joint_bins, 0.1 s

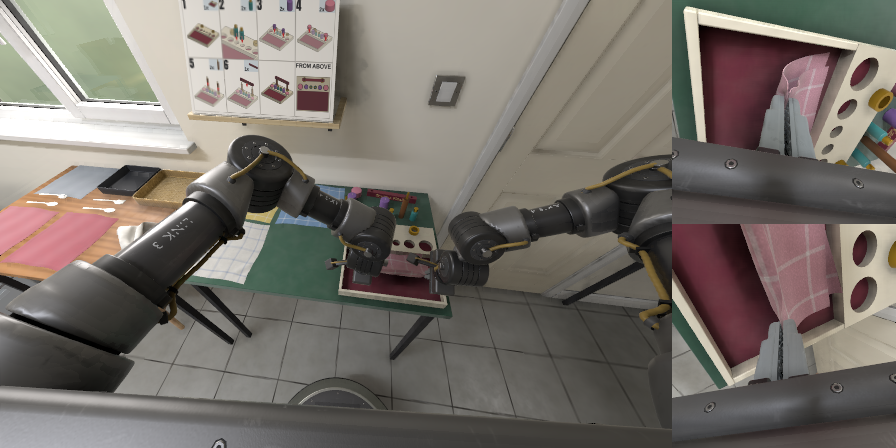R joints 91 34 -124 125 -62 -43 93, 469 -257 844, 42 -4 -91, 90 -9 42, 2. L joints 89 -13 -117 93 -68 -27 101, 488 -58 844, 42 -5 -91, 90 -10 42, 3. Torso joints 752. Base. Head 3 49. Camera 129 4 1445, 66 3 -75, 5 -100 0

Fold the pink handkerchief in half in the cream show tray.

126 126 126 131 126 121 134 1 126 126 126 130 126 124 133 11 128 128 128 128 128 128
